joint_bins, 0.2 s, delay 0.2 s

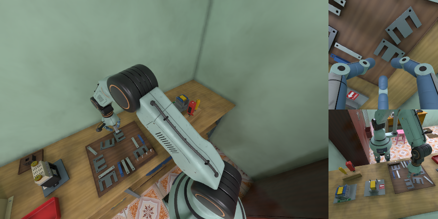R joints -19 43 83 1 48 13, 550 198 143, 1 5 -100, 100 8 1, 34, tips 0 -25 146, 21 12 146, -22 12 146. Torso joints 316. Base. Camera 34 164 768, 55 -39 -73, -58 -82 0

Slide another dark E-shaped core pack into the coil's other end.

118 144 113 124 129 161 62 128 128 128 128 128 128 128 128 128 128 128 128 128
